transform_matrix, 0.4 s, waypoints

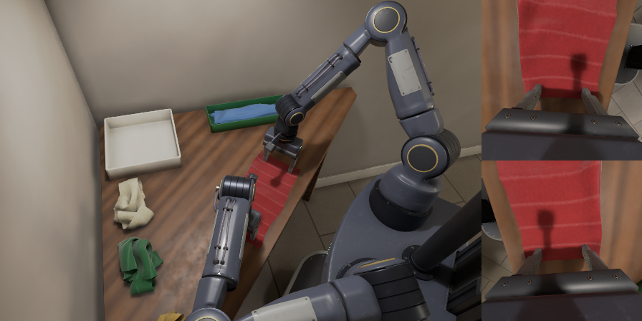R 429 -151 14, 0 7 -100, 100 0 0, 80. L 420 119 15, 0 -11 -99, -100 0 0, 80. Base. Camera 223 521 889, 28 -55 -78, -87 -50 4
right matrix: 0.003 1.000 0.001 0.429 0.998 -0.004 0.069 -0.151 0.069 0.001 -0.998 0.014; gripper: 0.080
left matrix: -0.001 -1.000 0.000 0.420 -0.994 0.001 -0.105 0.119 0.105 0.000 -0.994 0.015; gripper: 0.080
base: 0.000 0.000 0.000

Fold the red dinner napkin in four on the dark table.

right matrix: 0.004 1.000 0.000 0.429 0.998 -0.004 0.067 -0.152 0.067 -0.001 -0.998 0.013
left matrix: -0.002 -1.000 -0.001 0.421 -0.995 0.002 -0.104 0.098 0.104 0.001 -0.995 0.022
